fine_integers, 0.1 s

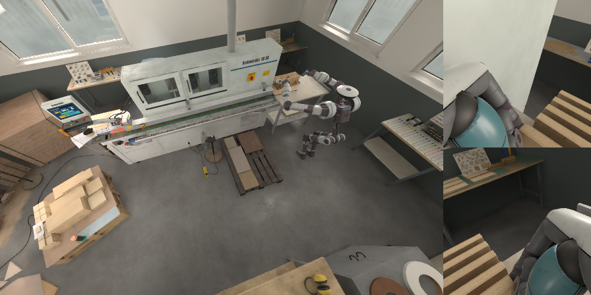R 1064 -88 1035, 47 46 -75, 68 -73 -2, 0, tips 29 54 100, 25 63 155, 8 55 93. L 1040 373 1021, 62 -34 -71, -57 -82 -10, 0, tips 30 -55 100, 25 -67 156, 9 -55 93. Base. Camera -1007 1931 2645, 53 -12 -84, -27 -96 -4
106370,-8817,103546,-25202,-9882,-9418,0,2941,5442,9981,2521,6316,15470,841,5473,9331,104014,37346,102082,26415,-8861,11336,0,2950,-5473,9967,2456,-6700,15572,888,-5464,9336,0,0,0

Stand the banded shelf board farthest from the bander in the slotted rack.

106056,-6590,102920,-24882,-10217,-9383,0,2940,5438,9982,3214,2557,13382,885,5513,9395,104214,34883,102295,26044,-9255,11381,0,2950,-5483,9945,3325,-2584,13415,888,-5464,9336,6,-2,1
